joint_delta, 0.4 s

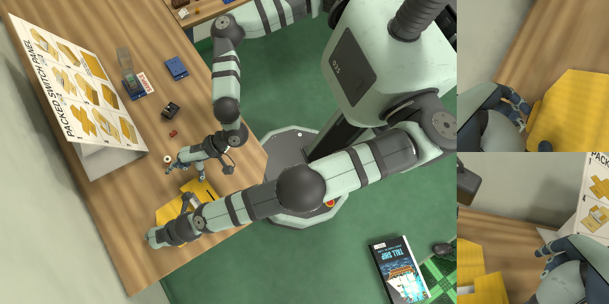R joints 69 10 91 89 50 72 -9, 557 48 60, 36 34 -87, 88 -43 20, 58, tips 16 -8 103, 13 89 104, 5 37 62, -9 34 55. L joints 98 6 13 58 5 -12 -17, 653 185 0, -13 -1 -99, -98 12 13, 25, tips 13 -13 91, 14 -63 91, 5 -37 63, -8 -34 55. Torso joints 738. Base. Camera 568 332 947, -16 -33 -93, -95 31 5

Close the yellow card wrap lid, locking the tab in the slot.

R506490461488474509496497t487503499m500500500r500500500 L474477493407523362505501t500500500i499498501m500500499r500500499 T499 B500500500
